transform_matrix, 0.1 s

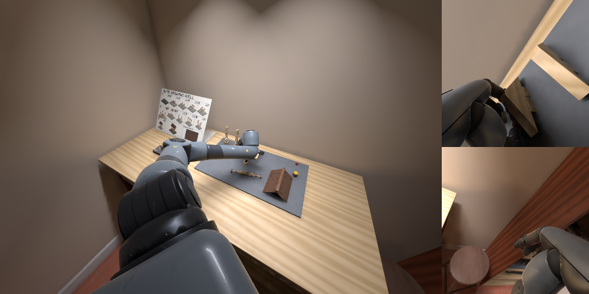R 540 -275 1139, 0 0 -100, 100 0 0, 96, tips 17 -13 122, 29 106 123, 6 107 125, -18 107 121. L 533 607 812, -27 33 -90, -77 -64 0, 0, tips 17 -33 107, 25 -57 109, 6 -44 70, -13 -40 61. Base. Head 60 39. Camera 93 74 1399, 39 67 -63, 87 -50 0
right matrix: 0.000 1.000 0.000 0.540 1.000 0.000 0.000 -0.275 0.000 0.000 -1.000 1.139; gripper: 0.096; thumb: 0.017 -0.013 0.122; index: 0.029 0.106 0.123; middle: 0.006 0.107 0.125; ring: -0.018 0.107 0.121
left matrix: 0.577 -0.771 -0.270 0.533 -0.697 -0.637 0.329 0.607 -0.426 -0.001 -0.905 0.812; gripper: 0.000; thumb: 0.017 -0.033 0.107; index: 0.025 -0.057 0.109; middle: 0.006 -0.044 0.070; ring: -0.013 -0.040 0.061
base: 0.000 0.000 0.000
head: 1.046 0.682

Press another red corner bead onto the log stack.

right matrix: 0.000 1.000 0.000 0.541 1.000 0.000 0.000 -0.275 0.000 0.000 -1.000 1.139
left matrix: 0.577 -0.771 -0.270 0.534 -0.697 -0.637 0.329 0.607 -0.426 -0.001 -0.905 0.813; thumb: 0.018 -0.038 0.105; index: 0.025 -0.052 0.106; middle: 0.006 -0.044 0.067; ring: -0.013 -0.040 0.058
